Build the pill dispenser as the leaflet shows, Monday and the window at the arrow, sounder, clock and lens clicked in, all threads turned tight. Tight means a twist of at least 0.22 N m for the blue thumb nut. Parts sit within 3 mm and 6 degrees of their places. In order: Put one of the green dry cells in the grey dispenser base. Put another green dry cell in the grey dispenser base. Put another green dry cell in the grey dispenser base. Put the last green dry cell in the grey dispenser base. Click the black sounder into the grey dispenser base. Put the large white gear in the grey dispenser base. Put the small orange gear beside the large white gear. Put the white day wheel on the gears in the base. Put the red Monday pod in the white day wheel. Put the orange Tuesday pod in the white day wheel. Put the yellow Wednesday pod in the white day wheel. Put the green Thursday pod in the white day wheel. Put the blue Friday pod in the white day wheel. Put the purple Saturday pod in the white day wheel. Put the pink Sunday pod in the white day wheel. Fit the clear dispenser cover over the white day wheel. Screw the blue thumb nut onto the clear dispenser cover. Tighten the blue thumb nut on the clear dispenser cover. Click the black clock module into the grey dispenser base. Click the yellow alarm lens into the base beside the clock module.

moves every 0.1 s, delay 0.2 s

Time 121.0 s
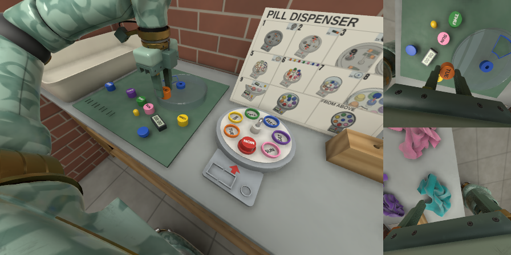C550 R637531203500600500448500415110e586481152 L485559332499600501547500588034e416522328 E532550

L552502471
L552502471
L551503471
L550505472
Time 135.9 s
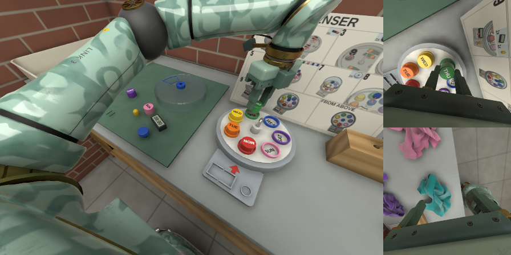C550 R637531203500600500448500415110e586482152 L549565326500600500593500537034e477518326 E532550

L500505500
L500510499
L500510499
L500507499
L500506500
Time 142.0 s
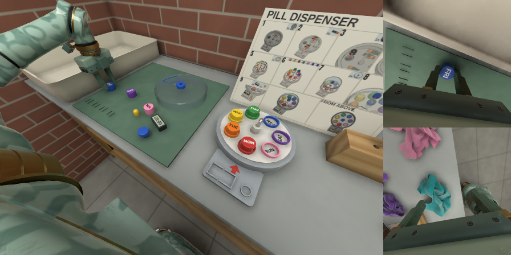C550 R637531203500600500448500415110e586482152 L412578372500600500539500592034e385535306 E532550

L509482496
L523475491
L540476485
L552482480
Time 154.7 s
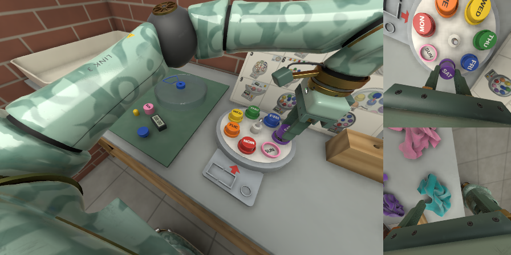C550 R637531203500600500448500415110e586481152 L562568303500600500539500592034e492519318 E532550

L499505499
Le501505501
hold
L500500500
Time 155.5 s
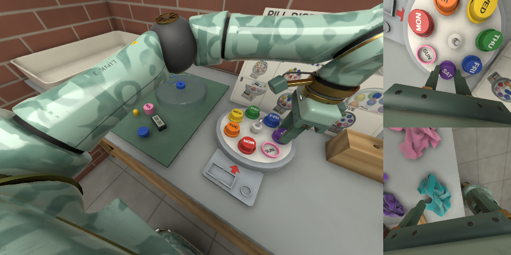C550 R637531203500600500448500415110e586481152 L562570303500600500539500592034e492522318 E532550

hold
L499497499
L499487500
L496476501
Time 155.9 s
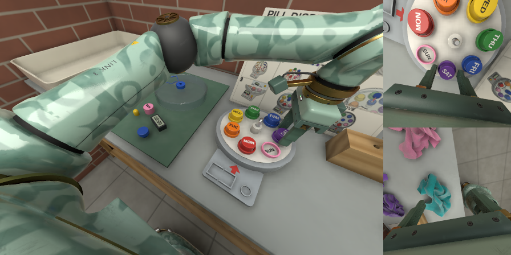C550 R637531203500600500448500415110e586481152 L562570303500600500539500592049e492521318 E532550

L483469505500501500500
L467469511500502500500
L454478516500503500500
L446490519500504500500
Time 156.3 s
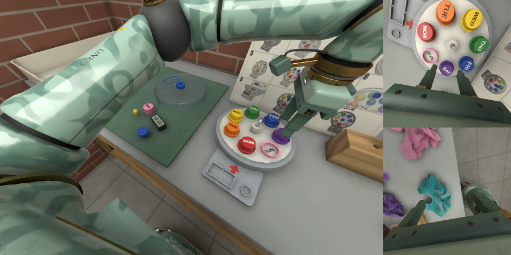C550 R637531203500600500448500415110e585482152 L555558306500600501540499591049e485514321 E532550

L443498520499504501500e445503523
L443502520499504501500e444506519
L443504520500505501500e444506514
L443505520500506501500
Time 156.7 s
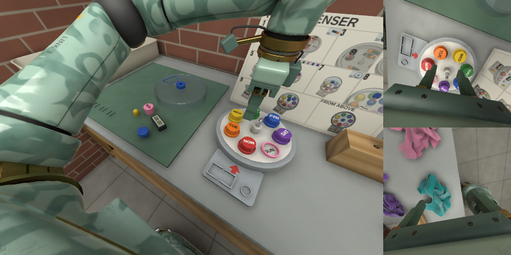C550 R637531203500600500448500415110e586482152 L531556314501600500546500589049e462514330 E532550

L443506519500506501500
L443506519500505501500
L443506519500505501500
L443506520500505501500
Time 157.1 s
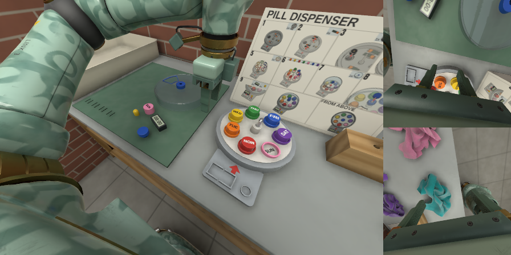C550 R637531203500600500448500415110e586482152 L507559322501600500553499585049e437516332 E532550

L443507520500504501500
L443508519499504501500
L444509519499504501500
L447510518500503501500
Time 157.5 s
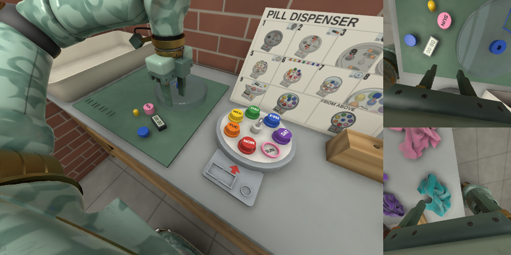C550 R637531203500600500448500415110e586482152 L483562330501600500559500581049e412521325 E532550

L458511514
L470511510
L482510506
L491508503
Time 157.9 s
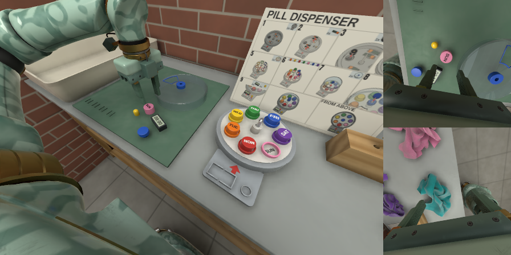C550 R637531203500600500448500415110e586482152 L465566336500600500561500579049e397527317 E532550

L496505501
L499502500500500500500
hold
hold
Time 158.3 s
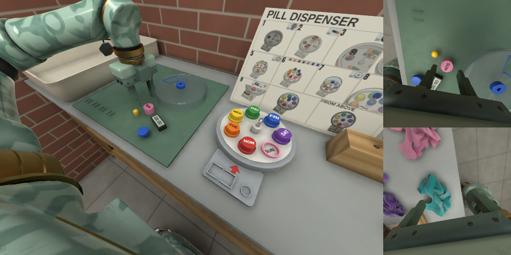C550 R637531203500600500448500415110e586482152 L462569337500600500561500579049e395528315 E532550

L500507499
L500515499
L500517499
L500515499
L500511499
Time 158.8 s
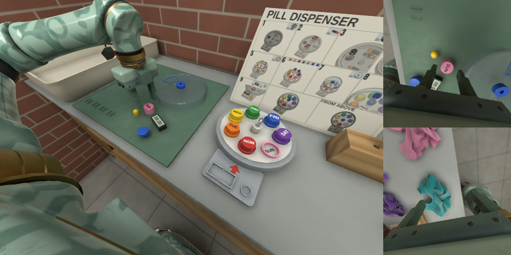C550 R637531203500600500448500415110e586481152 L462573337500600500561500579049e395530315 E532550

L500507500
L500503500
hold
hold
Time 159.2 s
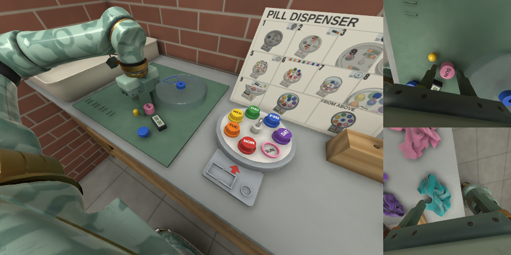C550 R637531203500600500448500415110e586481152 L462578337500600500561500579049e394531315 E532550

L499500500500500500483
hold
hold
hold
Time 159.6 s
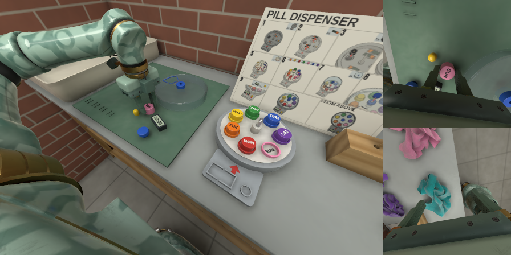C550 R637531203500600500448500415110e586481152 L462578337500600500561500579034e394531315 E532550

L500497499
L501486499
L504473498
L512461493
L522456488
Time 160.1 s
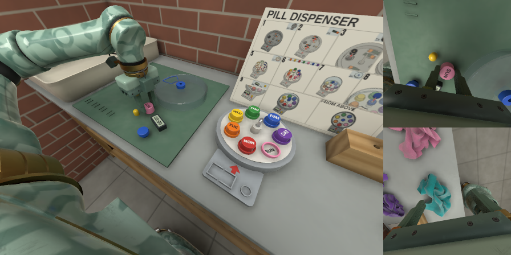C550 R637531203500600500448500415110e586481152 L463574337500600500561500579034e395529316 E532550

L534462482
L543472478
L549483475e544480519
L551492474
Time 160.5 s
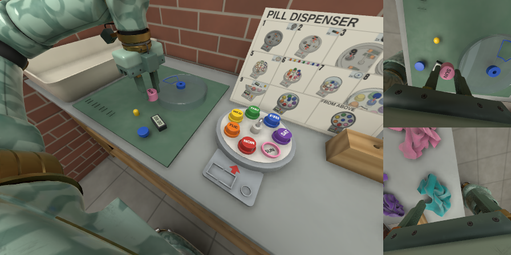C550 R637531203500600500448500415110e586481152 L472559332500600500561500579034e403522321 E532550

L552498474
L553501473
L553502473500501499500
L552503473
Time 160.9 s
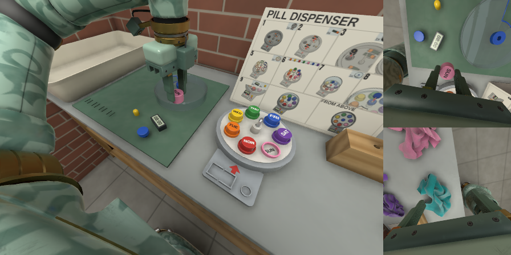C550 R637530203500600500448500415110e586481152 L496554320499600500561500579034e431514330 E532550

L552503473500500499500
L553503473
L553504473
L552506474
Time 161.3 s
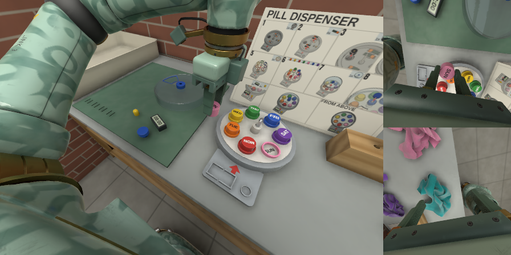C550 R637530203500600500448500415110e586481152 L519555309499600500562500579034e456512331 E532550

L550510475
L547513476
L536515482
L524516489
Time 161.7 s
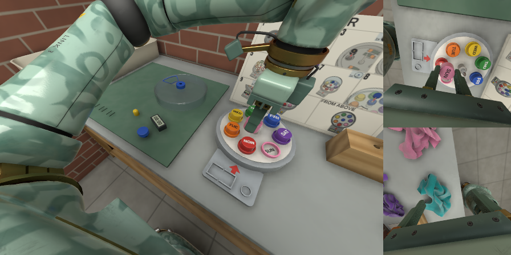C550 R637530203500600500448500415110e585481152 L542558298499600500562500579034e479513324 E532550

L512514495
L505511498
hold
L500501499
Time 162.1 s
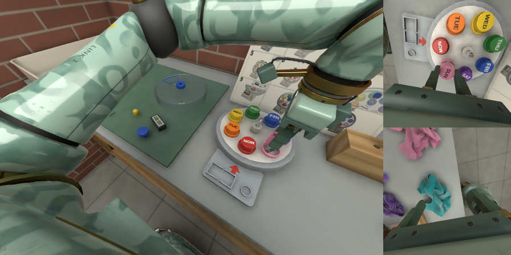C550 R637530203500600500448500415110e585481152 L551564293500600500562500579034e485517322 E532550

hold
L500500500
hold
hold
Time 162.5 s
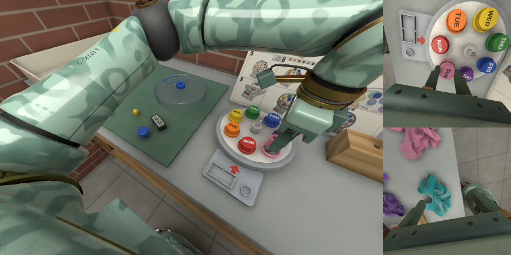C550 R637530203500600500448500415110e586481152 L551565293500600500562500579034e485517322 E532550

L500504499
L500509499
L500510499
L499508499
L499506499
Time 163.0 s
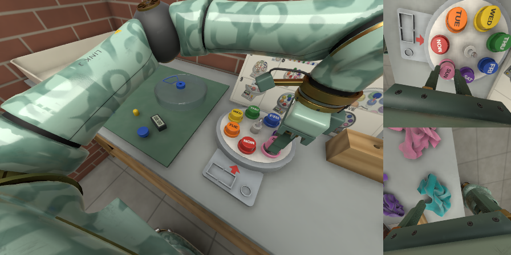C550 R637530203500600500448500415110e586481152 L551567293500600500562500579034e486518322 E532550

L499505500500500500497
L500503500
hold
hold
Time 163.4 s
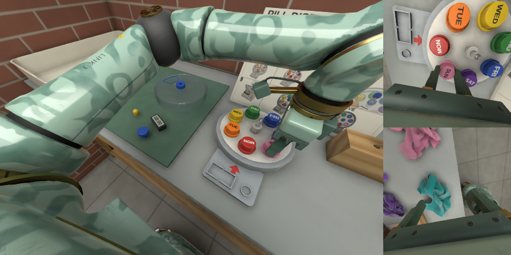C550 R637530203500600500448500415110e586481152 L551570293500600500562500579034e486520322 E532550

hold
hold
L500500500500500500509
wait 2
L499500499
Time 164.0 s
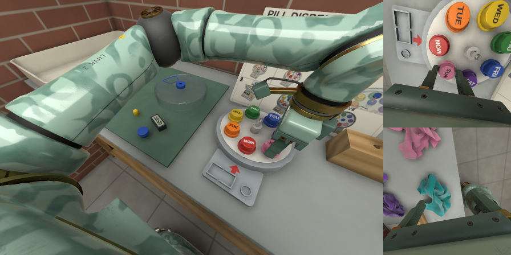C550 R637530203500600500448500415110e586481152 L551570293500600500562500579043e486520322 E532550

L499495499e500501500
L499485500
L500480500
L500480499
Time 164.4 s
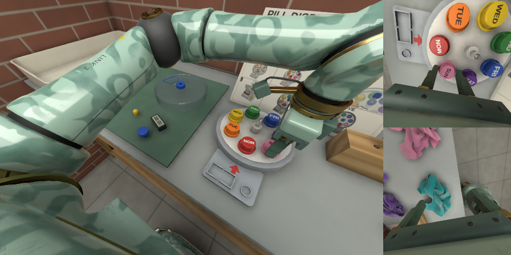C550 R637531203500600500448500415110e586482152 L551569293500600500562500579043e486521322 E532550

L499484499
L499489500
L500493500
hold
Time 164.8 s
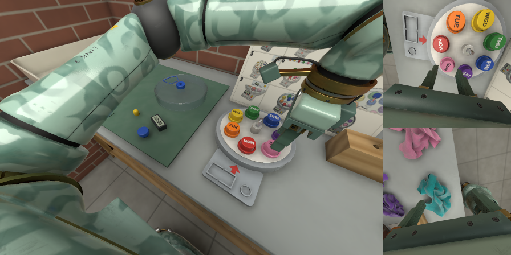C550 R637531203500600500448500415110e586482152 L551561293500600500562500579043e485515321 E532550

hold
hold
B496499500
B486495499
B473490498
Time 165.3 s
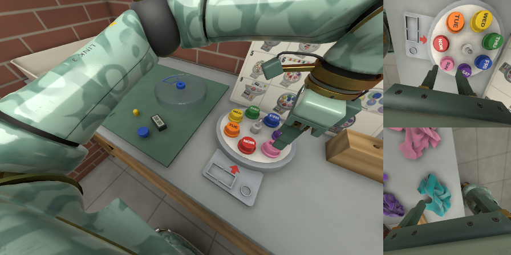C550 R637531203500600500448500415110e585482152 L551560293500600500562500579043e485515320 E532550

B464486497
B464486497
B472490497
B486495499
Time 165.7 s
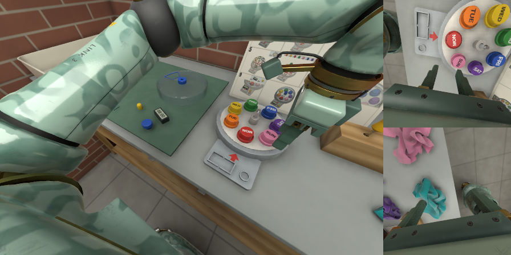C550 R637531203500600500448500415110e585482151 L551560293500600500562500579043e485515319 E532550

hold
hold
hold
hold
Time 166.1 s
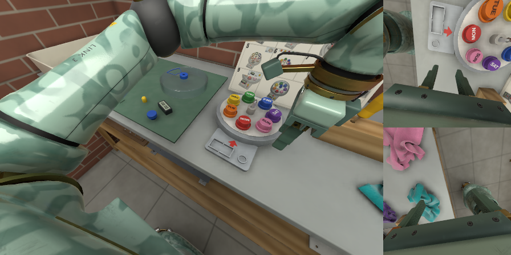C550 R637531203500600500448500415110e586482152 L551561293500600500562500579043e486515321 E532550

hold
hold
L493494510500498500507
L485488521500494500500
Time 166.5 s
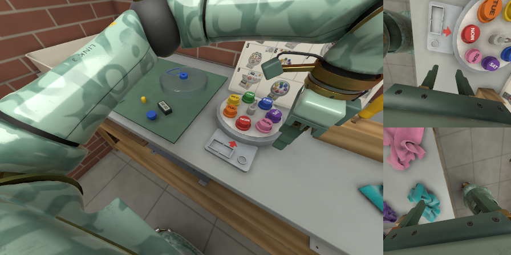C550 R637531203500600500448500415110e586482152 L551560293500600500562500579043e486515321 E532550

L477489533500489500500
L472493542500484500500
L470497545500479500500
L470499545500477500500
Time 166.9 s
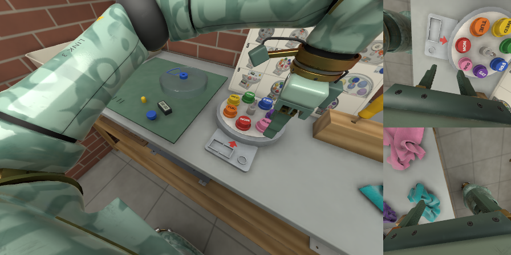C550 R637531203500600500448500415110e586482152 L544557304500600500552500586050e474513326 E532550

L470500544500476501500
L471501543501475501500
L472501542501474500500
L472501542500474500500
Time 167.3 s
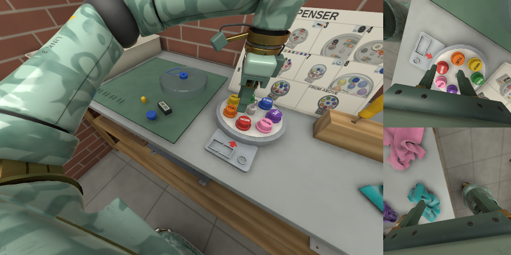C550 R637531203500600500448500415110e586482152 L531557324500600499519501598050e458514331 E532550

L472501542500473500500
L472501542501474501500e478508503
L472501542501475501500e481507502
L472502542500475500500
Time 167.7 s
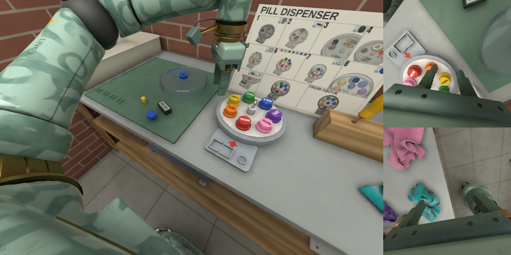C550 R637531203500600500448500415110e586482152 L518557342501600500478501598050e447517333 E532550

L471501543500476500500
L470502544501477500500
L470504545501480500500
L471506544501483501500
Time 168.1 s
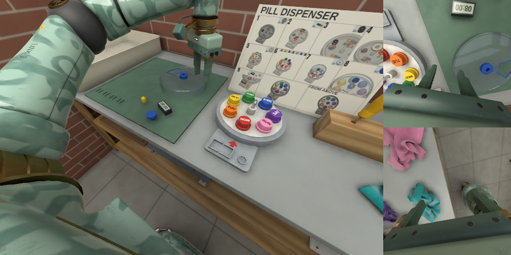C550 R637531203500600500448500415110e586482152 L505559361500600499444501583050e440518333 E532550

L476507537501489500500
L482508527501495500500
L489508516
L495507508
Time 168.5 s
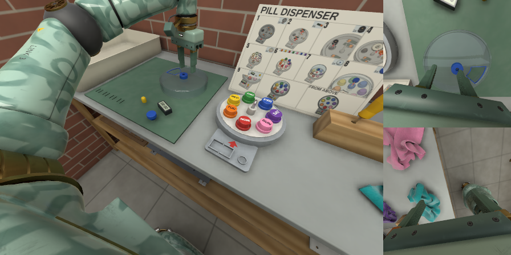C550 R637531203500600500448500415110e586482152 L493562378500600500427501569050e439520333 E532550

L499504503
L500501501500500500500
hold
hold
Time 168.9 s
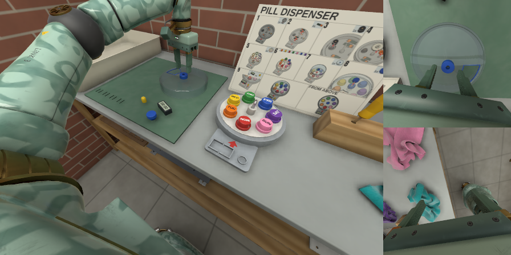C550 R637531203500600500448500415110e586482152 L491564382500600500427500568050e440521333 E532550

hold
hold
L500499499
hold
L500499499
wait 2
L498509500
L497517501
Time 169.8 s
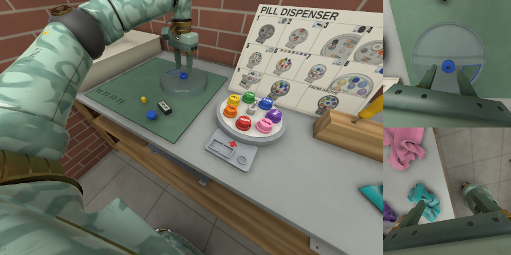C550 R637531203500600500448500415110e586482152 L492564382500600500427500568050e440521333 E532550

L498517501
L500511500
L500505499
hold
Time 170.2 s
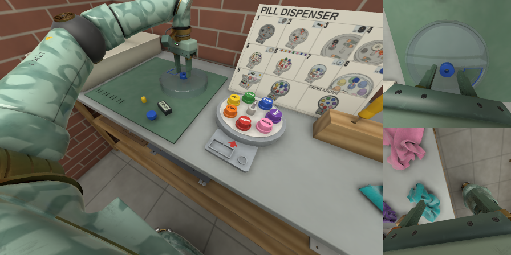C550 R637531203500600500448500415110e586482152 L491570382500600500427500568050e439524334 E532550

hold
L499499500500500500460
L499499500500500500460
L500499500500500500465
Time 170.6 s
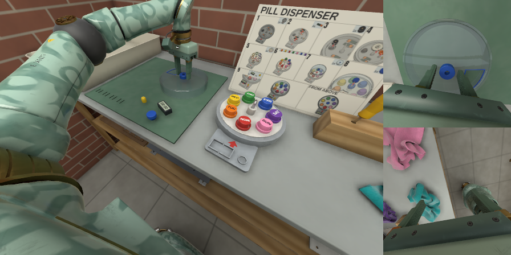C550 R637531203500600500448500415110e586482152 L491571382500600500427500568044e438525334 E532550

hold
L500497499
L502487497500497500500
L505475494500494500500
L514469486500486500500
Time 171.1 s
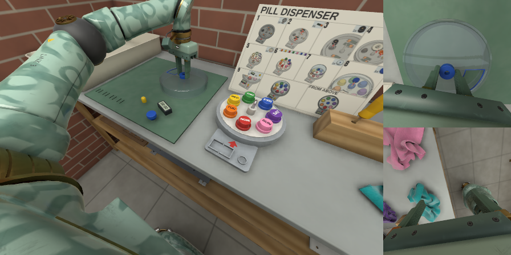C550 R637531203500600500448500415110e586481152 L491569382500600500426500567035e439524334 E532550

L523468478500479500500
L527473473500474500500
L529479471500471500500
L529484472500470500500
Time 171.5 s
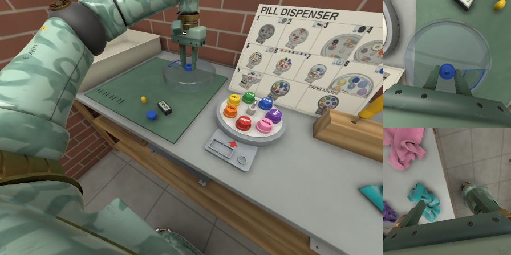C550 R637531203500600500448500415110e586482152 L500557374500600500409500543035e443518333 E532550

L528487472500469501500
L528489472500468500500
L528490473500468500500
L528491473499468500500
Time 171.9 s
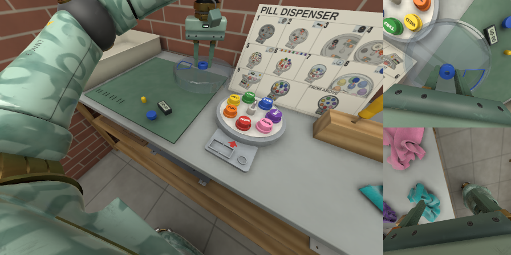C550 R637531203500600500448500415110e586482152 L513551362500600501400500496035e450516332 E532550

L528491472499468500500
L528491471500468500500
L529491472500468500500
L530491471500470500500e527494492
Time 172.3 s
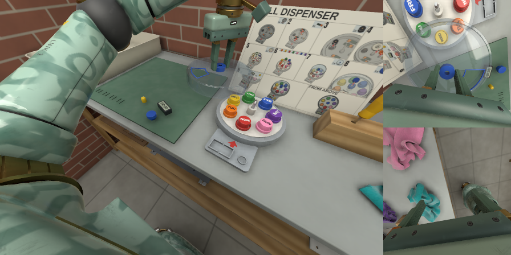C550 R637531203500600500448500415110e586482152 L526548350500600500414500449035e460516331 E532550

L531492469500471500500e528493490
L533493467500473500500e530495488
L533495467500477500500e530495486
L528504473500486500500e524501489
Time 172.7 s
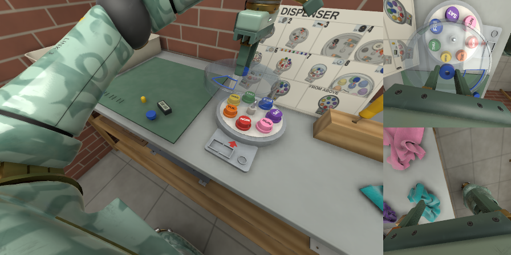C550 R637530203500600500448500415110e585481152 L540544337500600500444500417035e473513327 E532550

L520514481500494500500e516508494
L509520490
L502521497
L499517500
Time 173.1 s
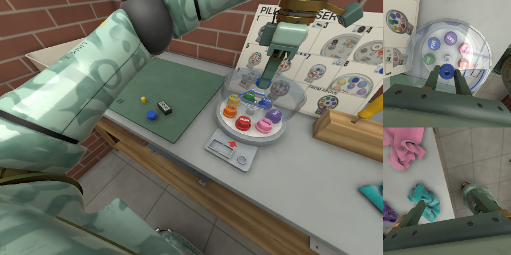C550 R637531203500600500448500415110e586482152 L549550329500600500456500410035e481517324 E532550

L499510500
L499504499
hold
hold
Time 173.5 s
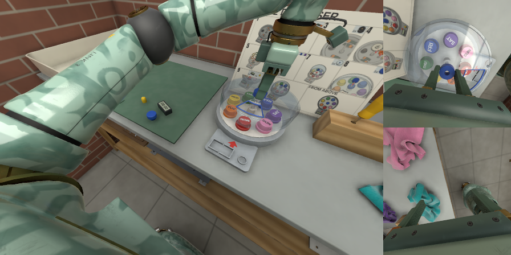C550 R637531203500600500448500415110e586482152 L549556329500600500456500410035e480521325 E532550

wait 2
L499504500
L499509501
L499510501
L499508500
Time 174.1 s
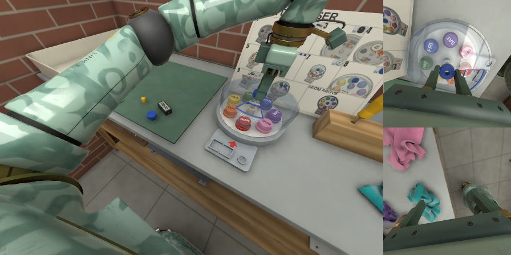C550 R637531203500600500448500415110e586482152 L549557329500600500456500410035e480521326 E532550

L499507499
L500505499
L500503500
hold
